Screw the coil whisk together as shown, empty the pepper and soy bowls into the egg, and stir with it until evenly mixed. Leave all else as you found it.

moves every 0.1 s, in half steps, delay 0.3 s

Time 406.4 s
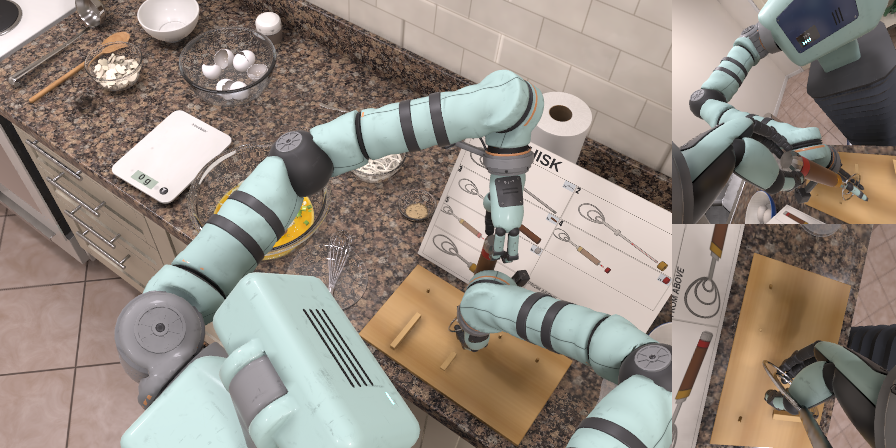C554 R550785405477564573518577439024t515525604i518564607m505559608e589700337 L553719401498600503486497599033t513483605i518438606m503437605e484695417

hold
L498498496500476500500
L497498498501432498500
L494496499502402497500e423520541
L492496498502392497500
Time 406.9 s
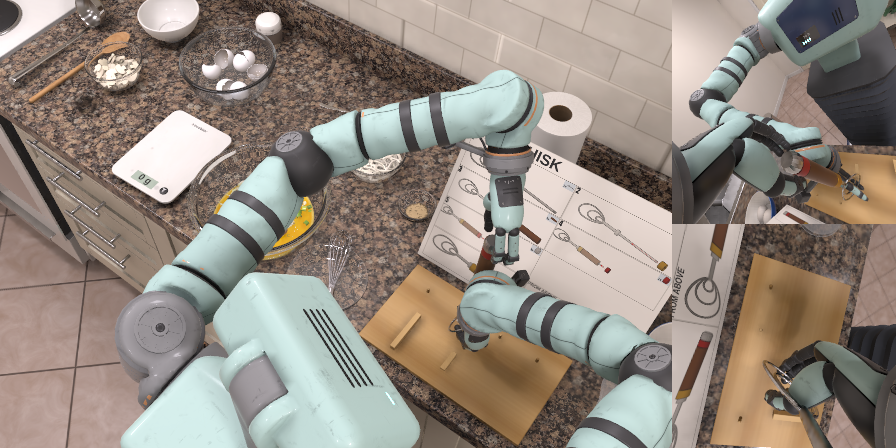C554 R550785405477564573518577439024t515525604i518564607m505559608e589700337 L553719401498600503483497599040t512487605i518434606m503435605e484695417

L495496497500390496500
L498494496501392494500
L499494495503392495500
L500496493502392497500
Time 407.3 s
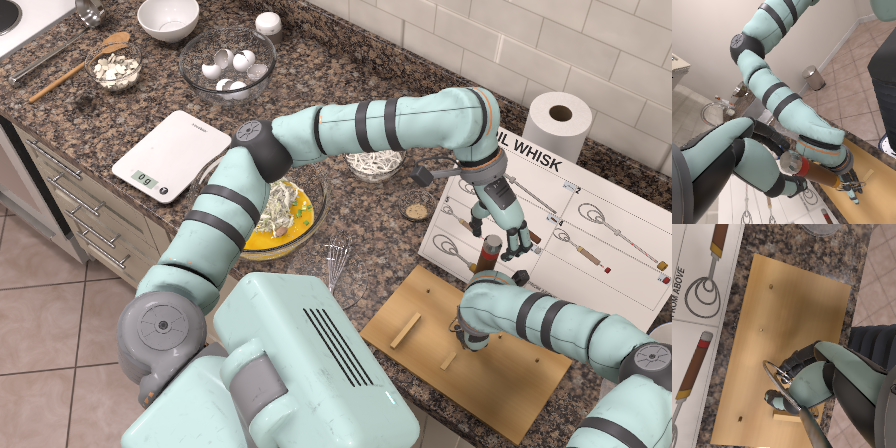C554 R549785405477564573518577439024t515525604i518564607m505559608e589700337 L552719401497600503422496562040t512487605i517434606m503435605e470697425

L501496494500392496500e512430479
L502496497502392497500
L500496496502392497500
L499496497504392498500
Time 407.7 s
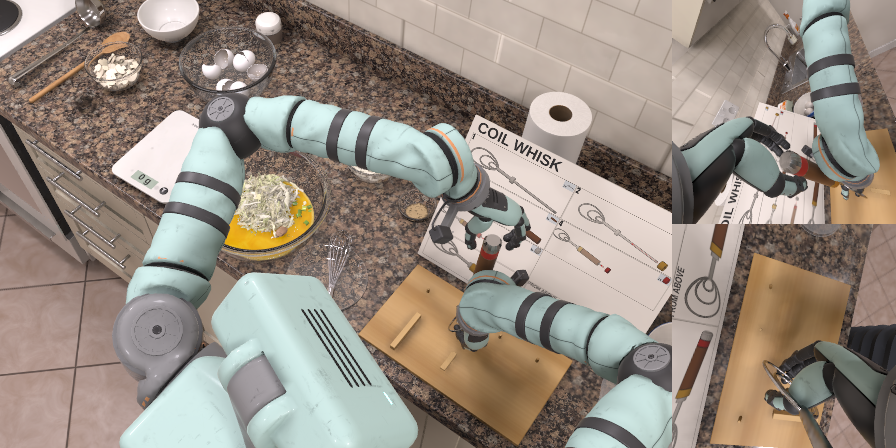C554 R549785405477564573518577439024t515525604i518564607m505559608e589700337 L552719400497600502401498484040t512487605i517434606m503435605e462684426

L499496497504392498500
L499494497505392499500
L499494497504392500500
L499494497503392499500
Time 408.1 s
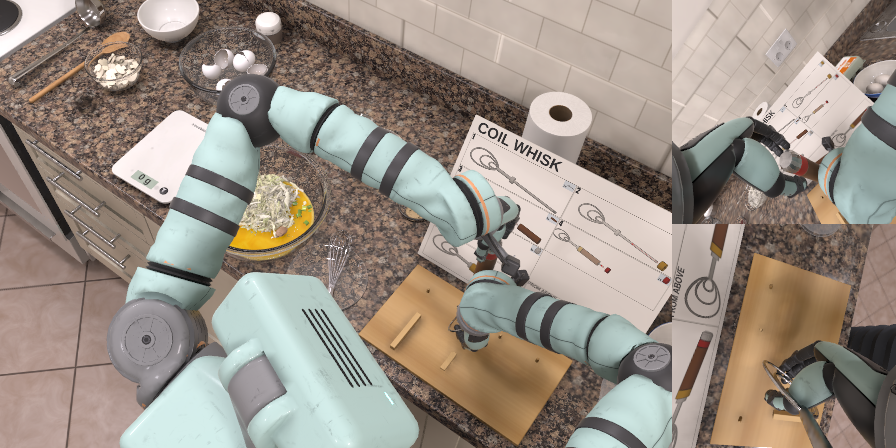C554 R549785405477564573518577439024t515525604i518564607m505559608e588700337 L552719400499600501445500417040t512487605i517434606m503435605e471667416

L499494497503416499500
L499494497503460499500
L497496498
hold
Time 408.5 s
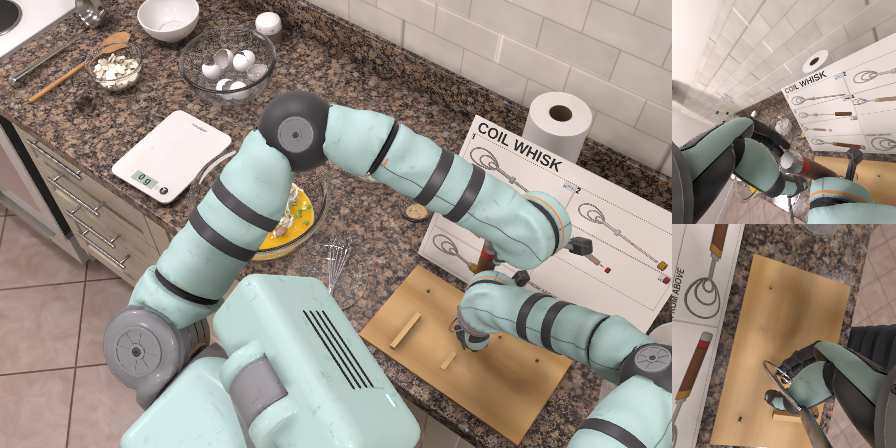C554 R550785405477564573518577439024t515525604i518564607m505559608e588700337 L552719400499600502521502402040t512487605i517434606m503435605e487654395

hold
hold
Lt500496500i500503500m500503500
L500498500t500491500i500509500m500508500
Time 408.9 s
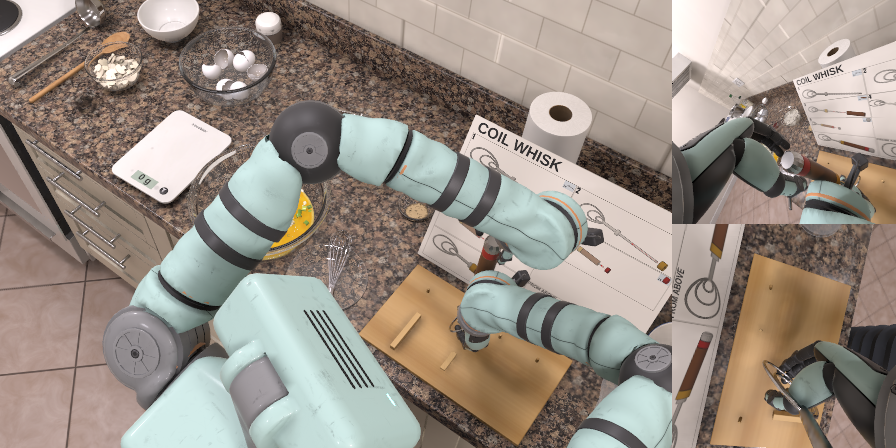C554 R550785405477564573518577439024t515525604i518564607m505559608e589700337 L553719400499600502531502405040t512487605i517434606m503435605e490653389

Lt500487500i500513500m500512500
Lt500497500i500502500m500501500
Lt501492498i500505498m500502499
L497496498500506500500t501488497i500507498m501503499
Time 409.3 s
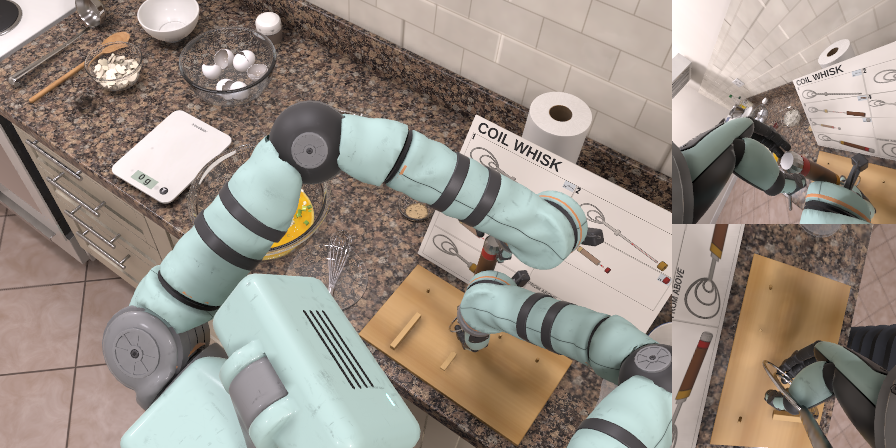C554 R550785405477564573518577439024t515525604i518564607m505559608e589700337 L553719400499600502531502405031t513482605i517439606m503439605e490653389

L497496498499544502500t501484495i500511497m501507498
L497496498498584503500t501486496
L496498500499600502500m500504499
L495498501497604501500i499510497
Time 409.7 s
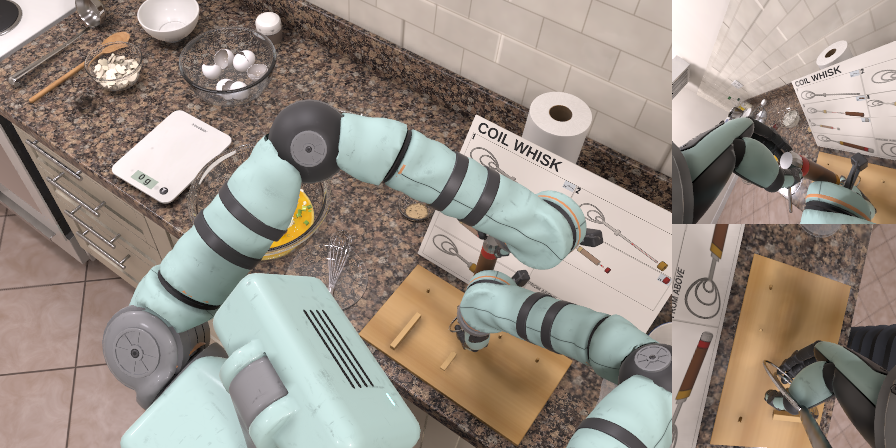C554 R550785405477564573518577439024t515525604i518564607m505559608e588700337 L553719400498600502524502403020t513476604i518443605m503444605e490653390

L496496500496606502500
L496496500497606501500
L497498498497604501500
L498498499496604502500
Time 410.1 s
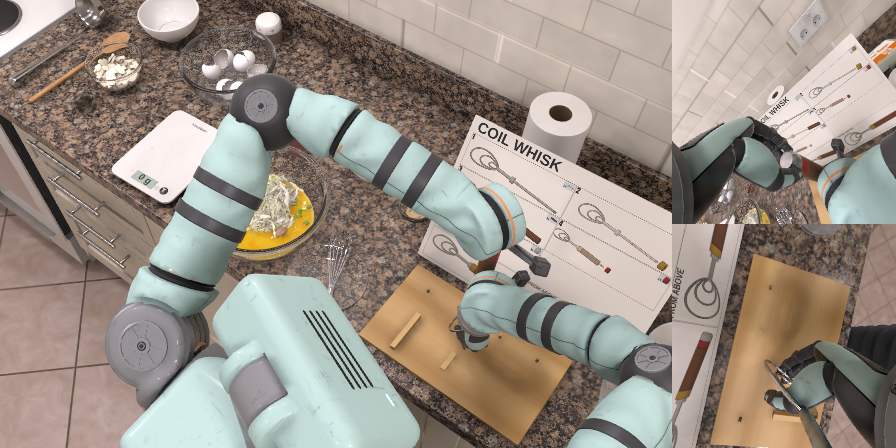C554 R550785405477564573518577439024t515525604i518564607m505559608e589700337 L553719400498600502460501409019t514476604i518444605m503444605e477659408

L498498499496606502500
L498496499497598501500t497487496
L498496499498562499500
Lt495489497i501510498m500501500
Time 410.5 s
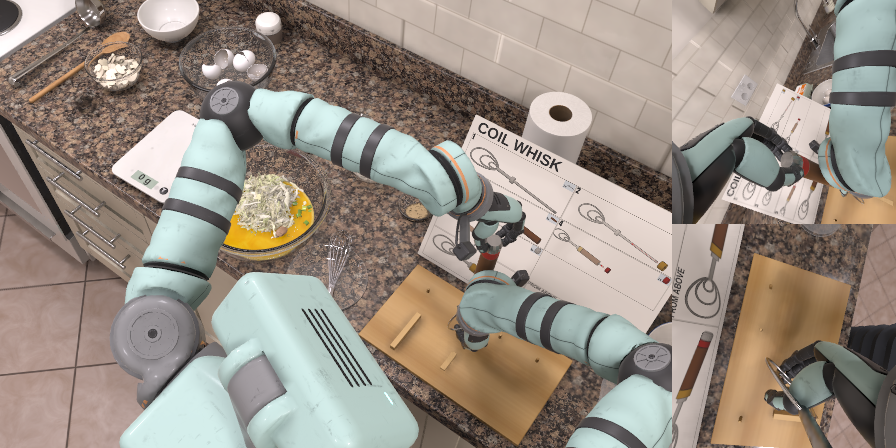C554 R550785405477564574518577439024t515525604i518564607m505559608e589700337 L552719400497600503406498465019t516476604i517444605m503445605e464677423

Lt495491498i501509498
Lt495489497
Lt497488496i499509497m501503498
L499498497t497487496i499509497
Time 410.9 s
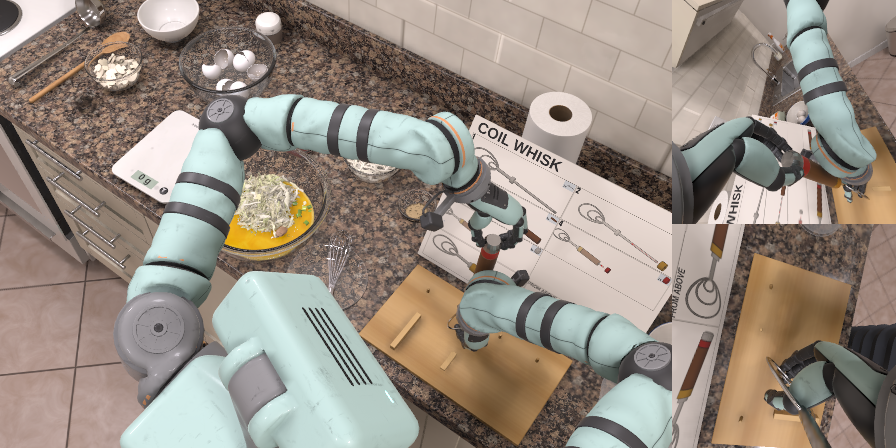C554 R550785405477564574518577439024t516525604i518564607m505559608e589700337 L552719401499600503401498512019t516476604i517443605m503446605e461686426

hold
L499498497
L499498497
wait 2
L499498497500530500500t498482494i500512496m500506498
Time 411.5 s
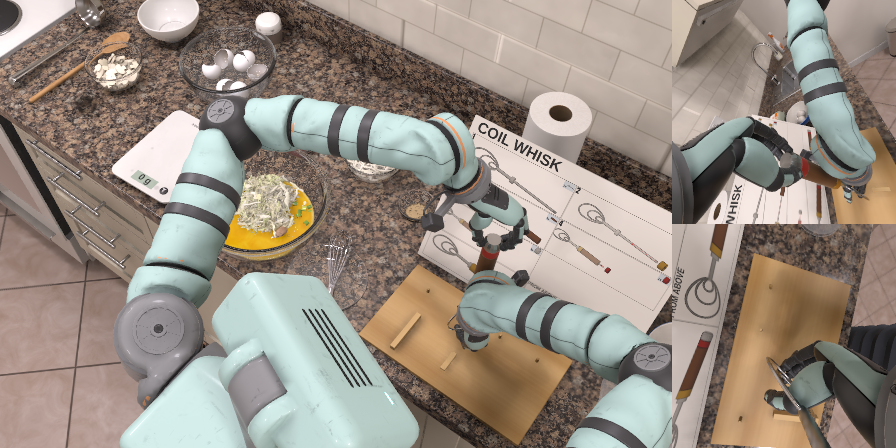C554 R550785405477564573518577439024t516525604i518564607m505559608e589700337 L552719401498600502401498511019t514476604i518444605m504445604e461686426

L499498497499560502500t498481493i500513496
L499498497499568502500
L498498499499568502500i499513496
Ri500495500 L499498497499570502500
Ri500493499 L500498496499564502500
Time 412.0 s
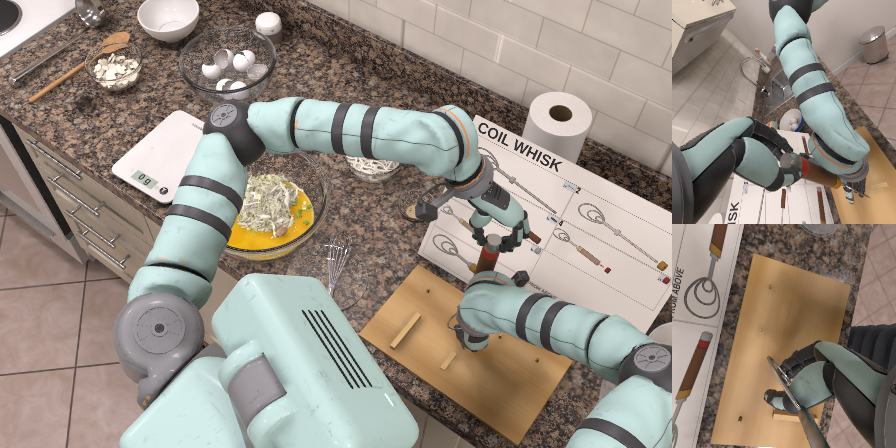C554 R549785405477564574518577439024t516525604i518564607m505559608e589700337 L552719401498600502406498533018t514475604i518445605m503445604e463690426

L500498496500540500500
Rt499502500i499492499
Lt495483494m501507498
hold
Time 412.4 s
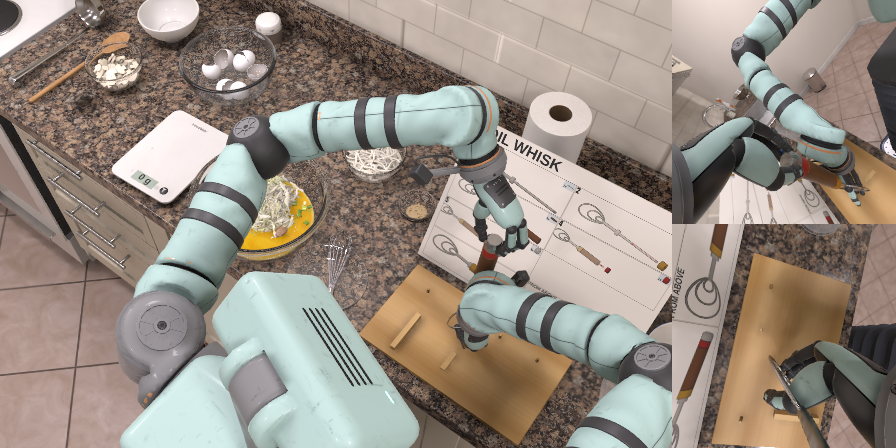C554 R550785405477563574518577439024t516524604i518564607m505559608e589700337 L552719401498600502433498575017t516475604i518444605m503446604e471695425

hold
hold
Lt498491497i500505498m501504498
Lt501500500i500499500m500501500
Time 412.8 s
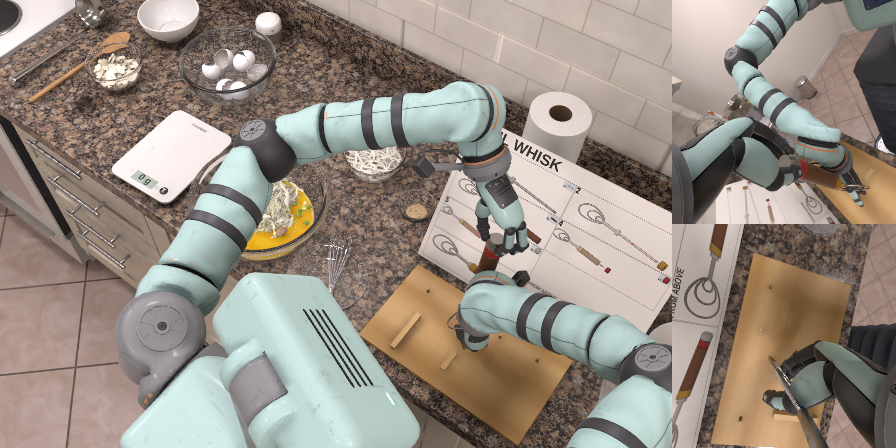C554 R550785405477564574518577439025t516523605i517563607m505559608e589700337 L553719401499600502438498579016t514474604i518447605m503444605e472696424

Lt500501500m500499500
Lt500502500i500498500m500498500
Lt499502500i500498500m500498500
Lt499502500i500497500m500497500
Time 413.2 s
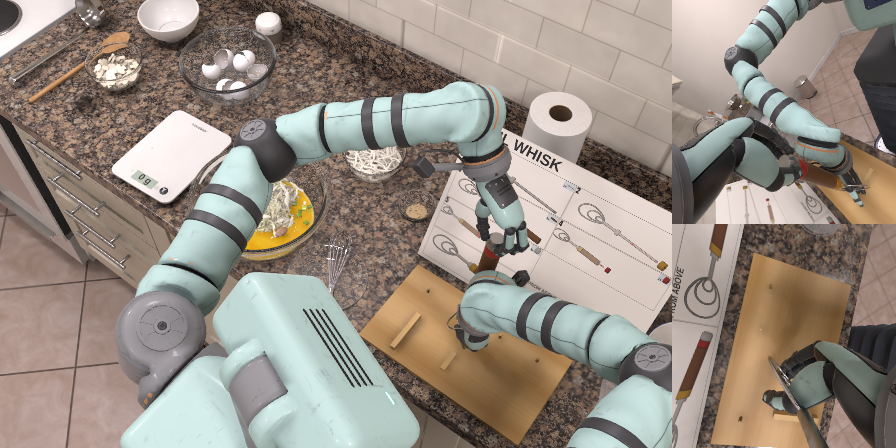C554 R550785405477564573518577439025t516523605i517563607m505559608e589700337 L553719401499600502438498578018t515475604i518446605m503443605e472696424

Lt498506500i500494500m500495500
Lm501496500
Lm501498500
Li499498501
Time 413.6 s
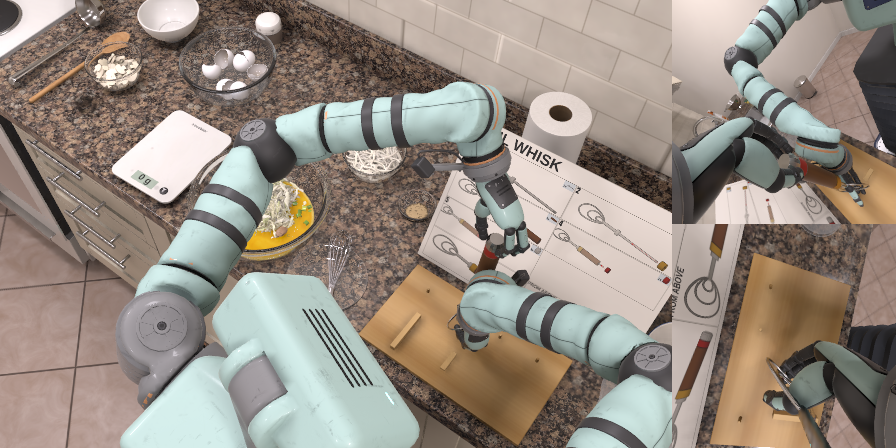C554 R549785405477564573518577439025t516523605i517563607m505559608e589700337 L553719401499600502438497579023t515477604i518444605m502441605e472696424

hold
L498496499t499501501
hold
hold
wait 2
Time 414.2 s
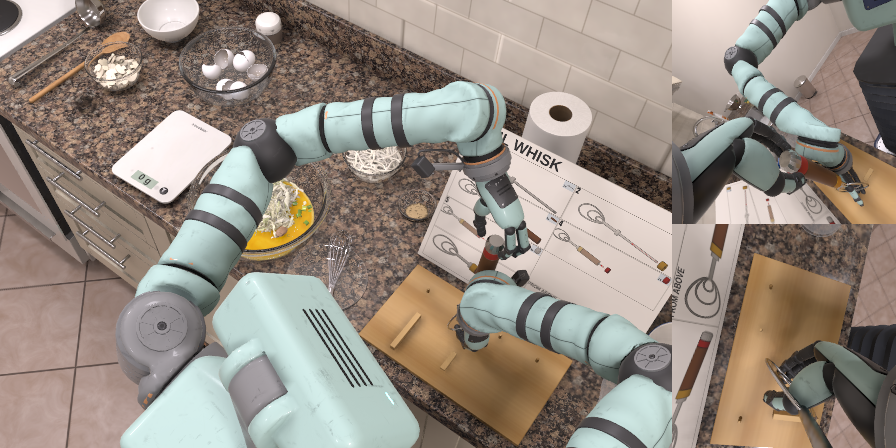C554 R550785405477564573518577439025t516523605i517563607m505559608e589700337 L553719401499600502438498579033t513483605i517438606m503437605e472696424

L500498496t500493500i500506500m500506500
L501498494m500510500
Lt500493500i500506500m500505500
Lt500494500i500506500m500505500
Lt501495498i500504499m500500499
Lt501488496i500509497m500503498
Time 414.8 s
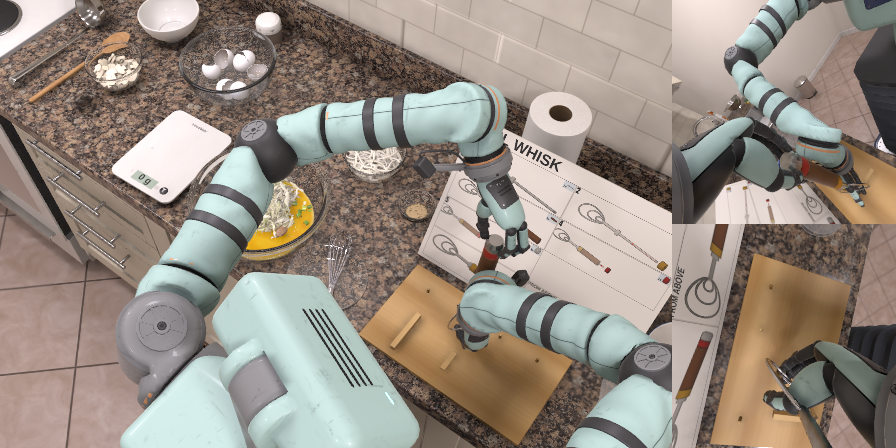C554 R550785405477564573518577439025t516523605i517563607m505559608e589700337 L553719401499600502438497579023t512478605i517442606m503444605e472696424

Lt502482494i500512496m500505498
Lt501486496i500509497m500504499
Lt501486496i499510497m500505499
hold
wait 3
